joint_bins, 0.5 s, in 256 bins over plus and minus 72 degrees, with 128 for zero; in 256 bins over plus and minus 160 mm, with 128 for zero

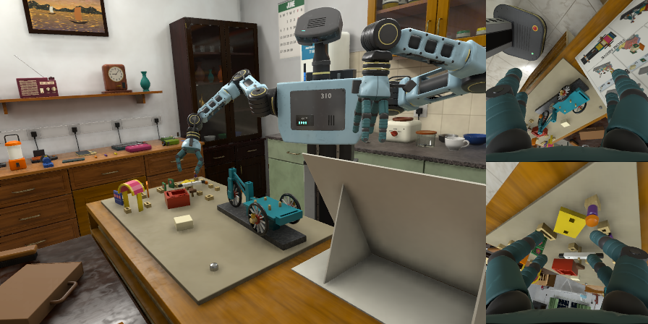R joints 64 147 -103 119 -45 39 -2, 188 -544 75, 51 12 -85, -50 85 -18, 58, tips 18 -37 131, 19 37 131, -19 37 131, -19 -37 131. L joints 113 58 -88 111 -69 101 74, 415 207 281, 3 -8 -100, 95 30 0, 112, tips 19 66 131, 19 -66 131, -19 -66 131, -19 66 131. Torso joints 684. Base. Camera 1230 299 404, -85 -47 -23, -47 88 -6

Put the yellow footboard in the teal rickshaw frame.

130 128 120 124 147 126 130 134 128 128 128 128 128 128 128 128 128 128 128 128 128 128 128 128 128 128 128 255 128 128 128 128 128 128 128 128 128 128 128 128 128 128 128 128
